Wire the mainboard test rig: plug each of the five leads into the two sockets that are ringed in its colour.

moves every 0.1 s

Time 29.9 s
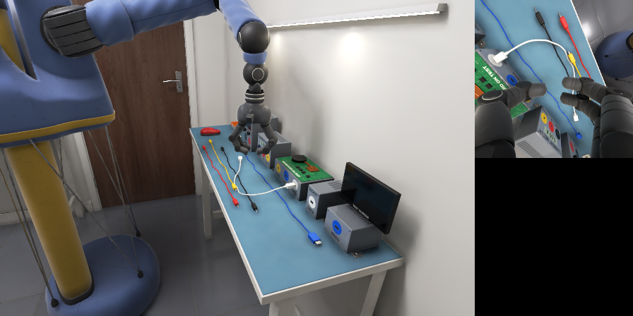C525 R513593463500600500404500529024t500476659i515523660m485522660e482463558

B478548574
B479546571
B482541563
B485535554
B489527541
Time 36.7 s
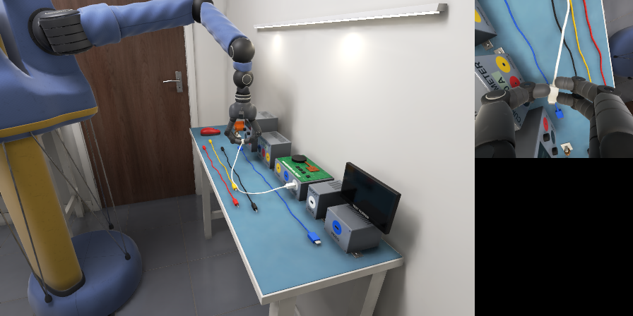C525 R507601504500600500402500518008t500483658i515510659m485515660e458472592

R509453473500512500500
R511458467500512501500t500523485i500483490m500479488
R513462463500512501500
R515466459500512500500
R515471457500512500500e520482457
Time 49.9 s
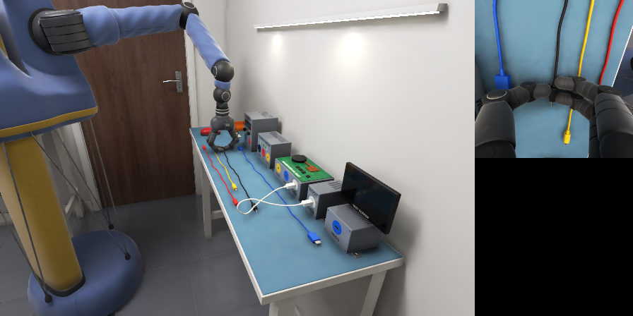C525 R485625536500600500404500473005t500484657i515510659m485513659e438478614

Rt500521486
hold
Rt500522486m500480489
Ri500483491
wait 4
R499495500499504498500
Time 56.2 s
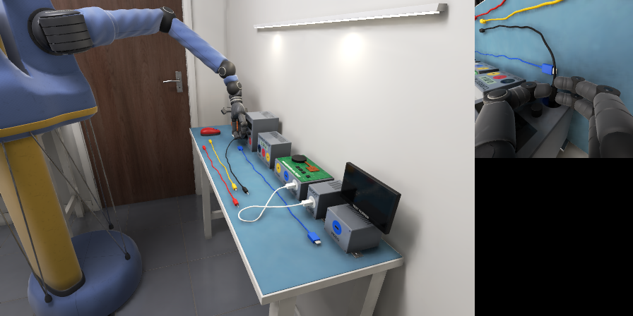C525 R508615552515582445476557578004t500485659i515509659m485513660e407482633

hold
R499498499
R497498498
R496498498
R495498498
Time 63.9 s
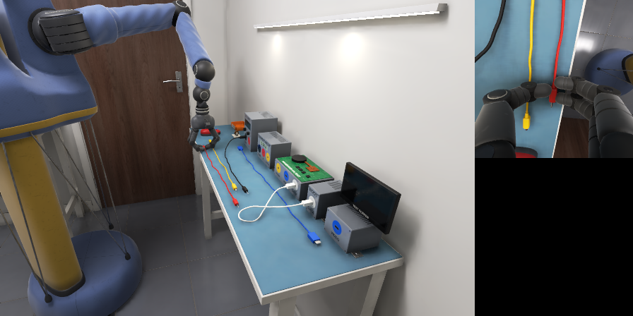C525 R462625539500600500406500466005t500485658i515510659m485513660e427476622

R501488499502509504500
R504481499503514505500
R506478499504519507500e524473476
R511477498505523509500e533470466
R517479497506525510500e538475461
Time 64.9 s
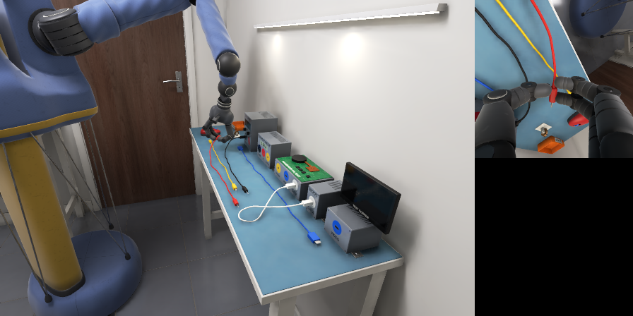C525 R479611538479594527414469540005t500485658i515510659m485513660e457455587

R527501496506525510500e538499445
R526503496506526510500
R526504496506526509500
R526504497506526509500
R525504497506526509500
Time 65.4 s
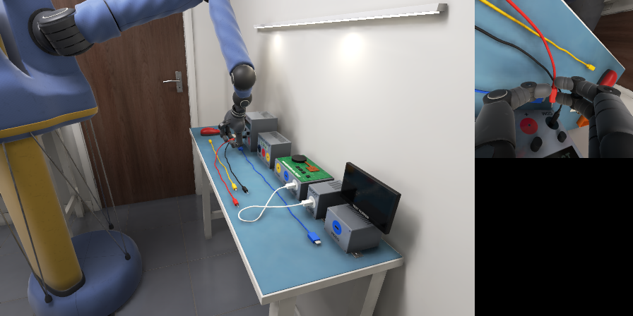C525 R494614536479586546448451569004t500485658i515510659m485513660e473455559

R522503498505524509500
R519502499505521508500
R514501500504517506500
R509500500503512503500
R504499501501506501500
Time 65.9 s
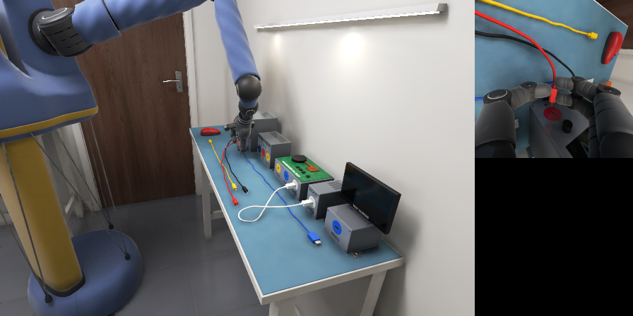C525 R502615536486581557477441577004t500485658i515510659m485513660e480456541

R500498501500502500500
hold
hold
hold
hold
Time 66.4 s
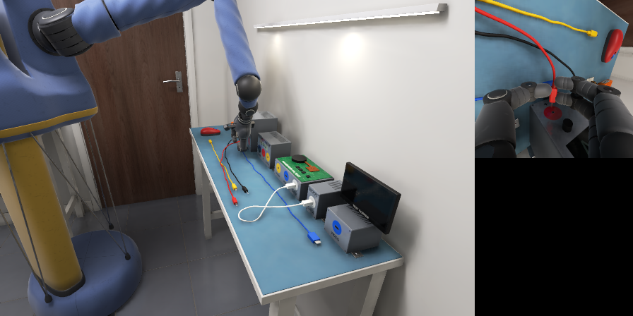C525 R502615536486581557478441578004t500485658i515510659m485513660e480456540

hold
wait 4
R500498500
R501498501
R501498502
R502498503499500500500
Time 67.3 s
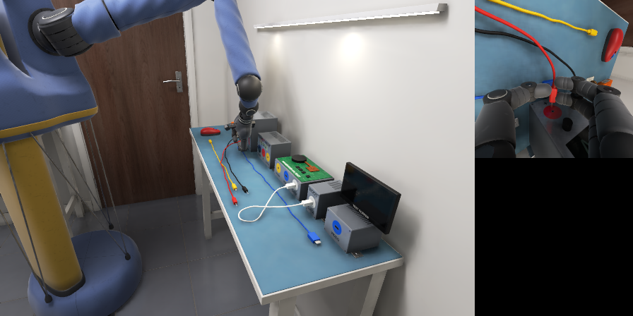C525 R503615537486581557478441578004t500485658i515510659m485513660e480456540

R502498503
R502498503499500499500
R502499502
R502498502
R503498501
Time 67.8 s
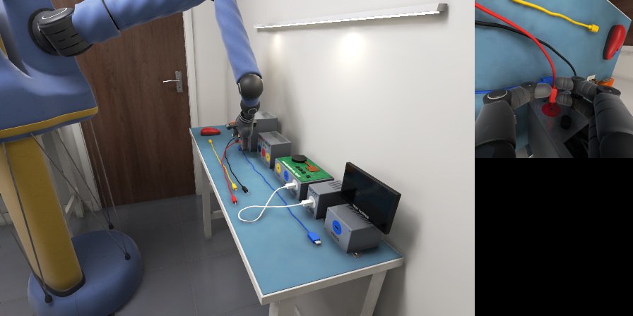C525 R505615538487582556477442579004t500485658i515510659m485513660e479455542

R503498500
R503499500
R503498501
R503498501
R504498501
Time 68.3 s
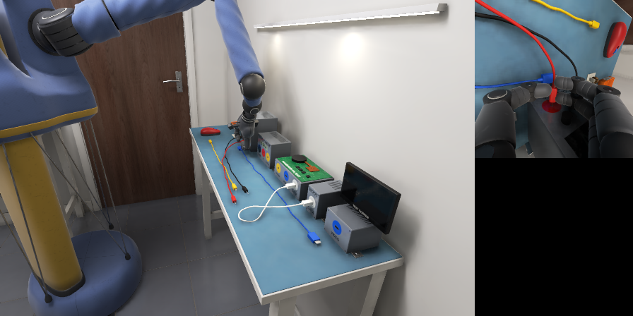C525 R507615539487582556477442579004t500485658i515509659m485513660e480456542

R504499501
R504498501
R505498501
R506498501
R506498502
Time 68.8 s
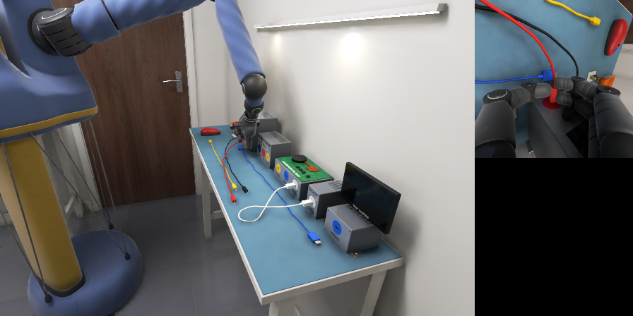C525 R509615539487582556477442579004t500485658i515509659m485513660e480456541

R506498502
hold
R504498502
hold
hold
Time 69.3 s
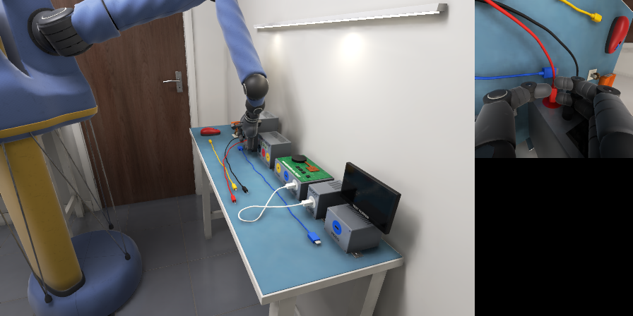C525 R510615539487582556477442579004t500485658i515509659m485513660e480456541

hold
hold
R498498500
R496498500
R496498499
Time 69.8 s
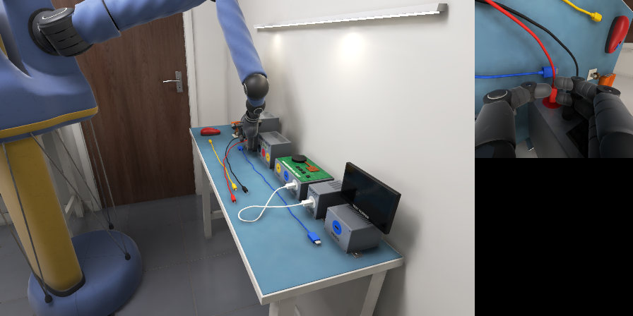C525 R510615540487582556477442578004t500485658i515509659m485513660e480456541

hold
hold
hold
hold
Rt500523484i500483490m500479488
Rt500519487i500487492m500483490
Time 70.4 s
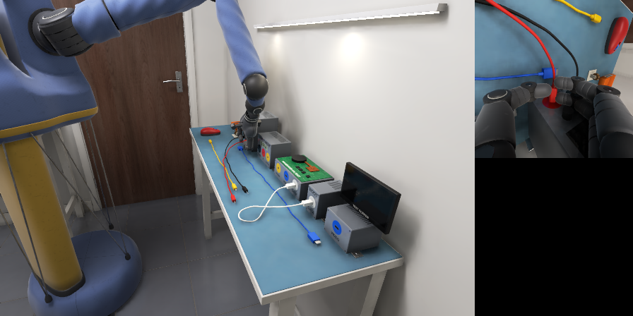C525 R510615539487582556477442578004t500485658i515509659m485513660e480456541

Rt500508494i500498497m500494495
Rt500497500i500508501m500504499
Rt500494501i500511502m500507500
Rt500493501i500511502m500507500
Rt500494500i500506501
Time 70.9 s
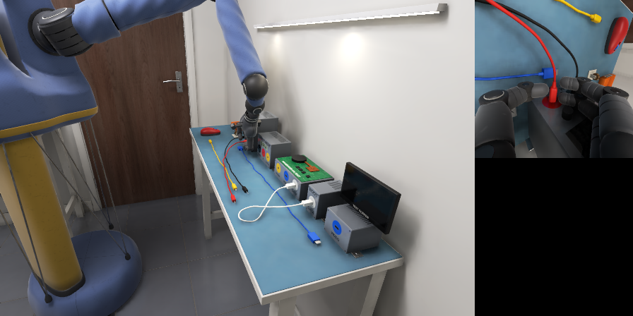C525 R510615539487582556477442578017t500480659i515519660m485519660e480456541

Rt500498500i500502500m500501500
hold
Rt500501500i500499500
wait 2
R494497498
R489495496
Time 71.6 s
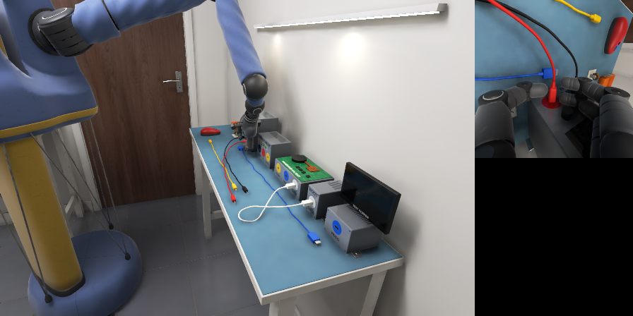C525 R509615539487581557477442578020t500478658i515520660m485520660e480456541

R487492493
R488489489499499500500
R489488483497499500500
R490487476494499500500
R492488466492498499500
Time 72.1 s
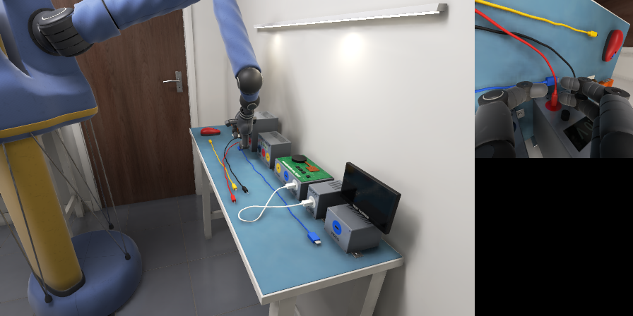C525 R504611532487584553477446581020t500478658i515520660m485520660e478452543

R492490456491497499500
R493493449490498499500
R494495446490498499500
R495497447491498499500
R495498447491498499500
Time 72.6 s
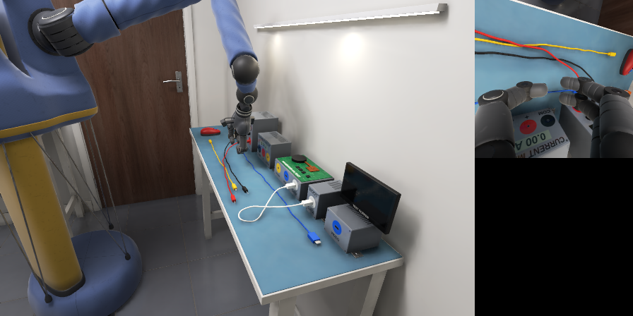C525 R501608508487591539473459587020t500478658i515520660m485520660e478452544

R495498446491498499500
R495498447491498499500
R496499448491498499500
R496500447490498499500
R496500447490498499500
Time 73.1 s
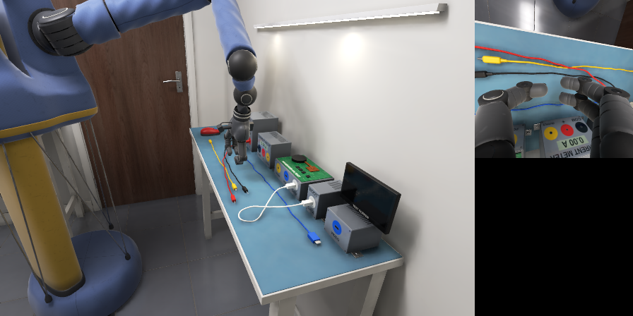C525 R499608477487597522469475592020t500478658i515520660m485520660e481459541

R496500447491498498500
R496501447491498498500
R495502448490498499500
R496503451490498499500
R496504458490498498500
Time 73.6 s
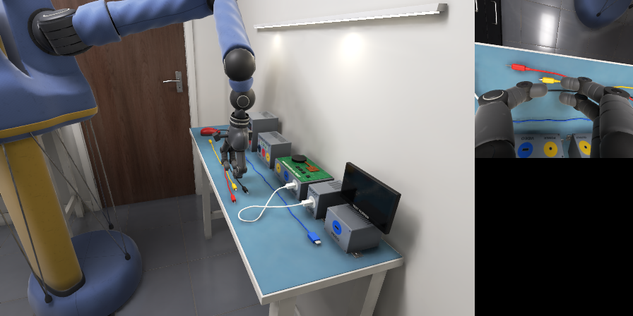C525 R497610450488599506465490593020t500478658i515520660m485520660e484468536

R497505469491498498500
R498505481493498499500
R498503491495499499500
hold
hold
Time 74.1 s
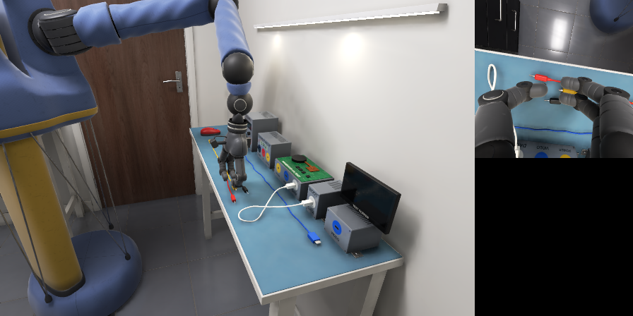C525 R496612440490599495463501593020t500478658i515520660m485520660e485473538

R498498500500500500500
R500499500
R506501500501500498500
R513503500502499496500
R520507500504497493500
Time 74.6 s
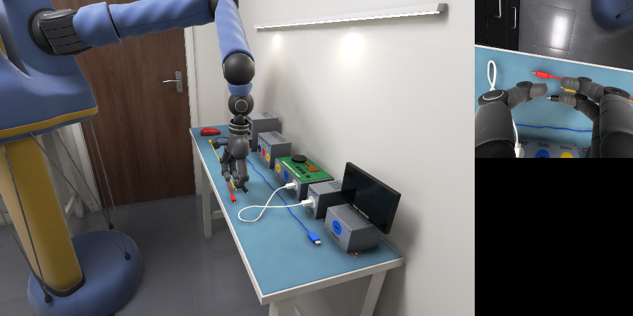C525 R499613440493600496462501593020t500478658i515520660m485520660e486473537

R522511500505497490500
R517514499505497489500
R510515500504497490500
R503514500503498494500
R500511500
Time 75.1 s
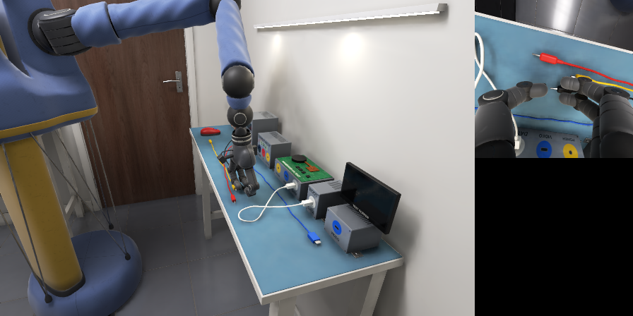C525 R508621440507600504457500591020t500478658i515520660m485520660e488474527

R500508501
R502505502
R503504501
R504505502m500503503
R506504503m500504504
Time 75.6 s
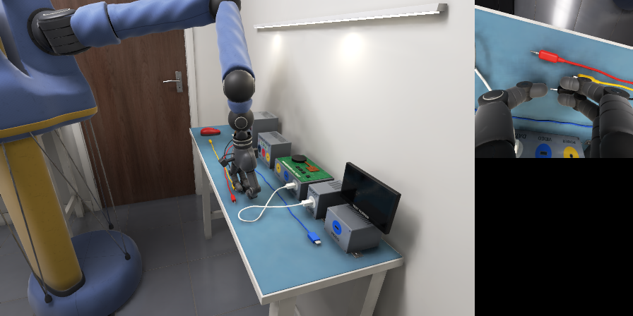C525 R509623441508600505457499590018t500478659i515519659m485517657e488475526

R508504504m500505505
R513504507i500502501m500505506
R515503508m500506507
R516502509m500505505
R513500507499501499500i500503503m500503502
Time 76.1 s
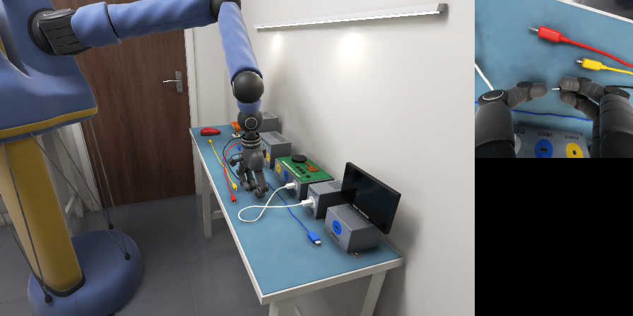C525 R516624444508600505457499590020t500478659i515519659m485522663e488475527

R506496503499504499500
R501493501500508500500i500502502m500501499
R499490500500512501500m500499499
R499488500500515501500m500498498
R499487500500518501500
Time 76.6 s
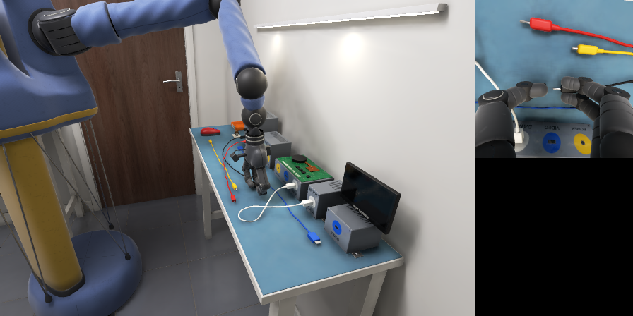C525 R518621445507600503473499596022t500478658i515521661m485523663e487472528

R498487500500519501500m500497497
R498487500500518501500
R498488501500518501500i500500501m500497498
R499489501501518501500i500501500m500497498
R498490502501518501500i500501500
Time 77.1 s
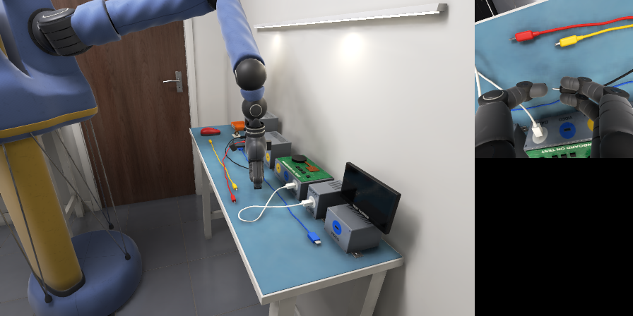C525 R518616445507600501506498600020t500478658i515520661m485521660e485464529

R497492503500518501500i500501500m500497499
R497493504500519502500i500501500
R497494504500519502500
R497495505500518501500
R497497505500518501500i500501500
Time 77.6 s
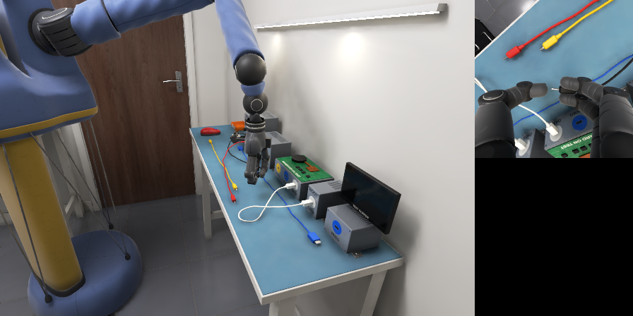C525 R517613447504600500539499592019t500478659i515519660m485520660e483458529

R497498506501518501500
R497499505501518501500
R497500504500518501500i500502500
R497501504500519501500m500498500
R497502504500519501500
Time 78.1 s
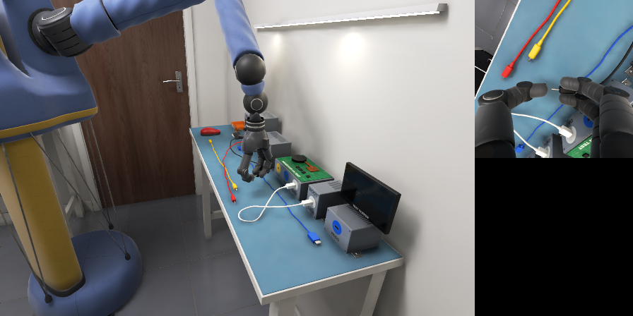C525 R516614450502600499567499574019t500478659i515519660m485520660e482454527

R496504503500518502500
R497505503501518502500
R498505502501517501500
R498504500500515500500i500503501
R497503500500511500500
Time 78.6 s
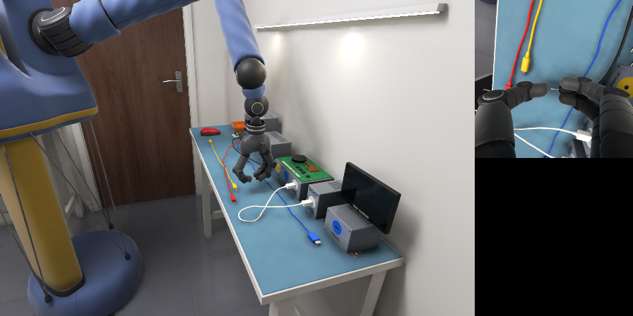C525 R516617451500600500587500549019t500478659i515519659m485520660e482452523

R498502500500508501500m500498499
R498501500500505501500i500503502
R499499500
hold
hold
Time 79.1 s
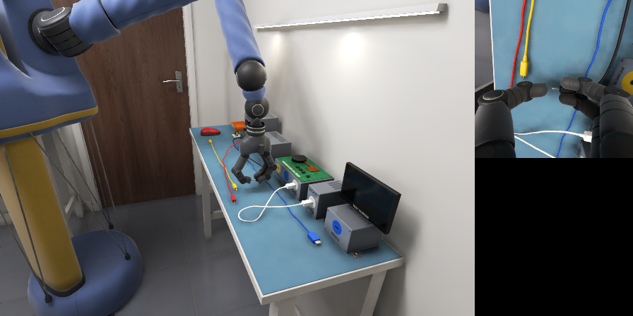C525 R515618451499600500591501542020t500478659i515521660m485520660e482451522

hold
hold
hold
R499498499500494500500i500501500
R500498498500487500500
R501498497501481501500
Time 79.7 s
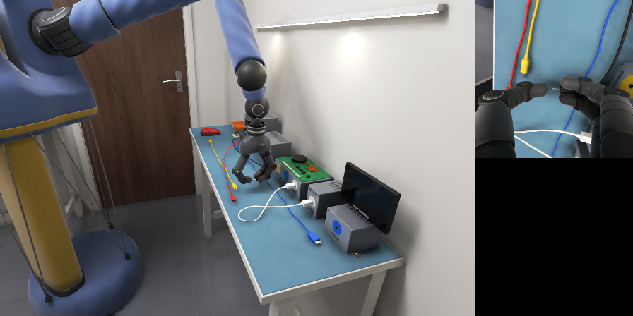C525 R516618451499600500587501550020t500478659i515520660m485520660e482453523

R501498495501477501500
R501498494501473502500
R502497494501471502500
R502497494501471502500
R501498493501471501500
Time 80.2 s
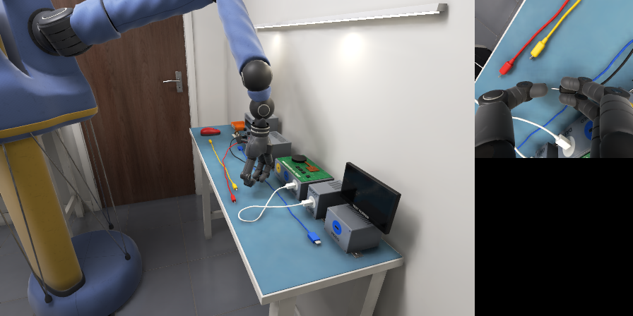C525 R517617448495600500553503585020t500478659i515520660m485520660e484459526

R502499493501471501500
R502501493501471502500
R501503494501472502500m500498498
R501504495501472501500
R500506497501471501500
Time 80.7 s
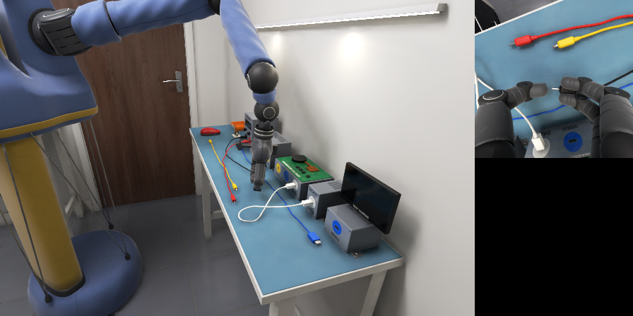C525 R518619445492600498504502600019t500478659i515520660m485519659e486469529

R499507499501471502500
R499508499500475502500m500499500
R499507500500479501500
R498505500501484500500i500501500
R498502500501490500500m500499500
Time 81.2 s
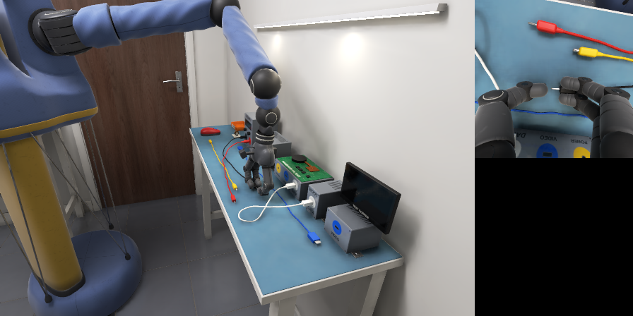C525 R519623445491599496462500592019t500478659i515520660m485520659e487479534

R498500499500495500500
R499499500m500500501
hold
hold
hold
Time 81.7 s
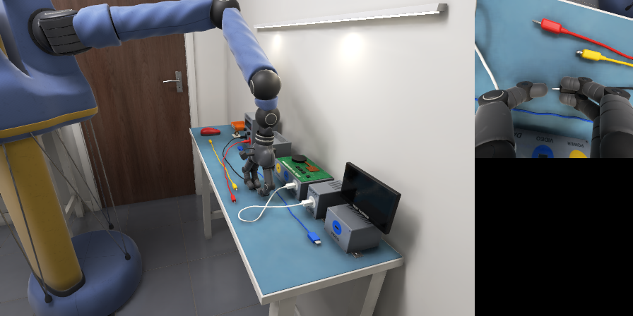C525 R519624445491599495457500591020t500478659i515520660m485520660e487480535

Ri500500501
Rt500494508i500516501m500489503
Ri500518507
Rt500495507m500489503
Rt500495504i500504505m500489502
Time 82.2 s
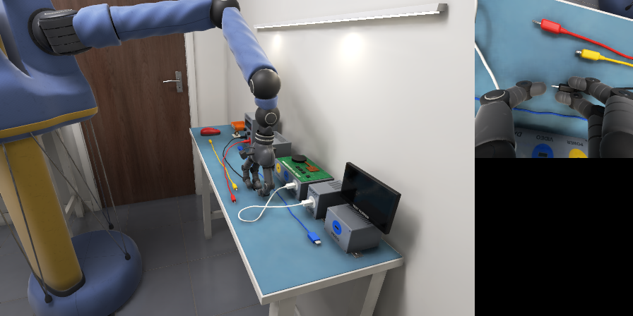C525 R519623445491599495458501591026t500475664i515536666m485512664e487479535

Rt500495503i500494505m500489502
Rt500494501i500489504m500488501
hold
Rt500501500i500495503m500500505
Rt500504499i500498504m500505506
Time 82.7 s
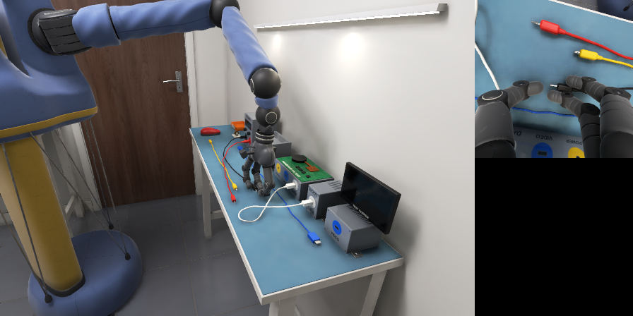C525 R518623445490599496458500591022t500470666i515530669m485499667e487479534

Rt500506498i500500504m500507506
Rt500501501i500501504m500509507
Rt500498503i500502503m500511508
Rt500496504i500503502m500512508
Rt500495504i500503500m500515508
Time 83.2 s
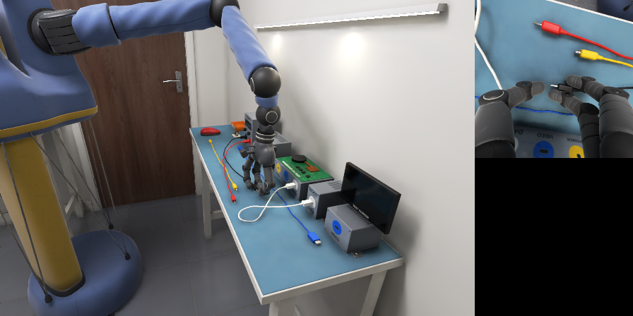C525 R519622445491600496458500591021t500472668i515532672m485500669e487479534

Rt500494506i500503499m500517509
Rt500491507i500500498m500509507
R498504500500503500500t500491497i500502488m500521490
R498501500500508501500t500494489i500497489
R498495498500515500500i500496492m500516490
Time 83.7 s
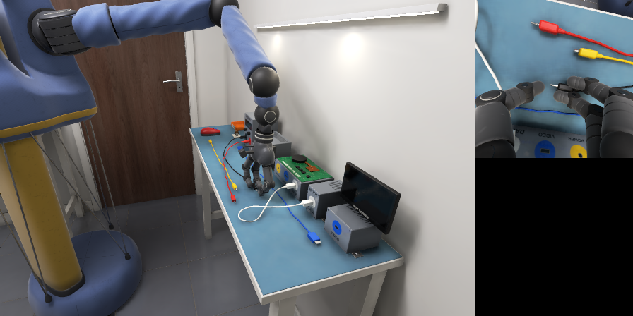C525 R519622445492600496462501593031t500470665i515532662m485514663e487478534

R498486499500521499500t500499493i500492498
R497481500500525498500i500494500
R497481502499527498500t500500499i500495500
R497484503499528499500t500504501i500496500
R497489505499528499500t500507501
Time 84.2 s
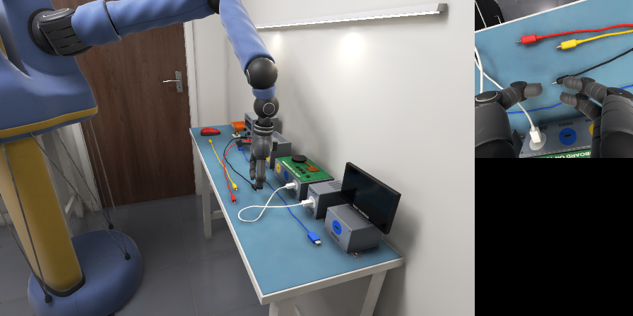C525 R518615445493600498506503600030t500470658i515524660m485521660e485466530

R497493506499528498500t500506498i500497498m500497498
R496496507499528498500t500513494i500491495m500490495
R495498507500528498500t500502499i500498499m500498499
R495501507499528498500t500505499i500495499m500497499
R495504507499528498500t500496503i500504503m500506503e500495492
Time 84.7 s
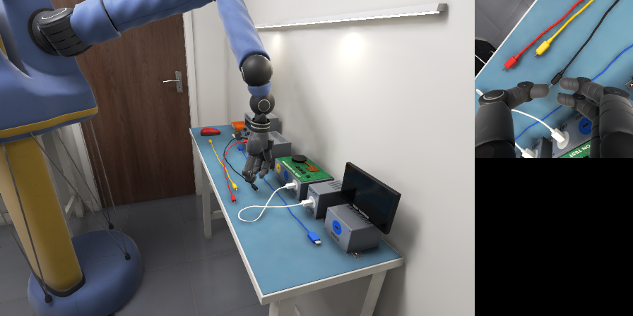C525 R517614449496600500555503584015t500480656i515518658m485517658e483457527

R495506507499528498500e501498490
R496507505499527498500
R496508503499525498500
R496507502500520498500
R497505500500515499500
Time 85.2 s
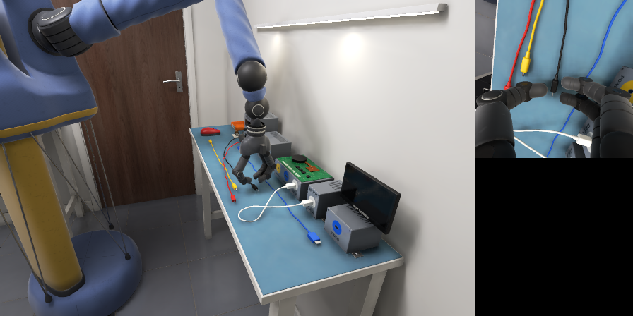C525 R515619452499600500586501550021t500477658i515521660m485521660e483453523

R498502499500510500500
hold
hold
hold
R499504502500502499500
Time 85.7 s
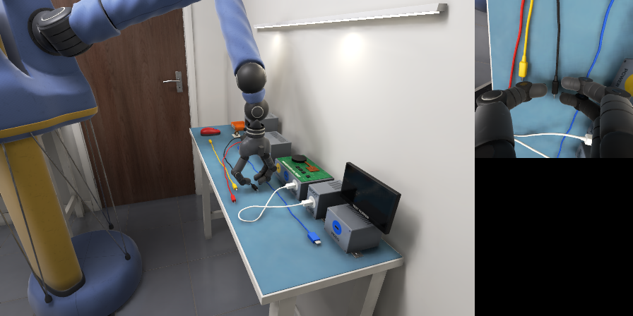C525 R515619451499600500591501542021t500477658i515521660m485521660e483453522

R499509504500505499500
R499511503
R500509501499502499500
R499507500
R498503500500500500500
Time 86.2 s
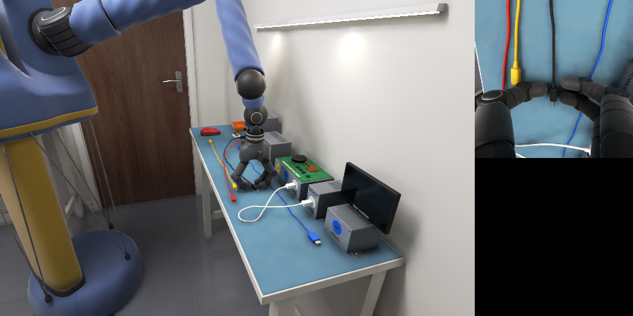C525 R516625453500600499593500538021t500477658i515521660m485521660e484455521

R498500499
hold
hold
Rt500506500i500495500m500495500
hold
